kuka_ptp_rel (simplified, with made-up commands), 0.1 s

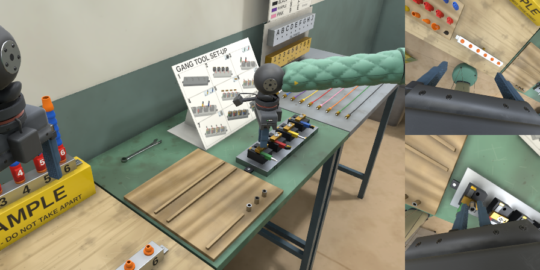R joints 48 97 -56 113 -89 82 -8, 549 -671 945, 0 0 -100, 43 -90 0, 22. L joints 107 28 -88 98 -74 98 -109, 744 6 1207, 0 0 -100, 0 -100 0, 110. Torso joints 642. Camera 350 268 1559, 33 -78 -53, -92 -40 0

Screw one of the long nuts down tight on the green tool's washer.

R: PTP_REL {A1 0.69, A2 -0.10, A3 -0.62, A4 -0.01, A5 -0.10, A6 0.17, A7 -12.03}
